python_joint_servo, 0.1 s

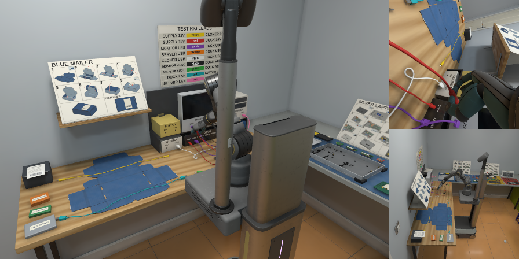R joints -8 32 -36 113 -87 -54 7, 531 -85 139, 54 -20 -82, 34 94 0, 1, tips 15 29 90, 17 48 92, 5 38 51. Torso joints 580. Base. Camera -639 595 753, 80 -45 -40, -50 -87 -1
arm.servo_j([-0.132, 0.562, -0.624, 1.968, -1.518, -0.934, 0.118])
arm.gripper.move(0.001)
arm.move_thumb(0.015, 0.029, 0.090)
arm.move_index(0.017, 0.048, 0.092)
arm.move_middle(0.005, 0.038, 0.051)
torso.move(0.580)
base.move(0.000, 0.000, 0.000)

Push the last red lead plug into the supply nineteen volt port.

arm.servo_j([-0.173, 0.642, -0.564, 1.829, -1.578, -0.981, 0.153])
arm.gripper.move(0.000)
arm.move_thumb(0.017, 0.037, 0.086)
arm.move_index(0.017, 0.039, 0.086)
arm.move_middle(0.005, 0.038, 0.052)
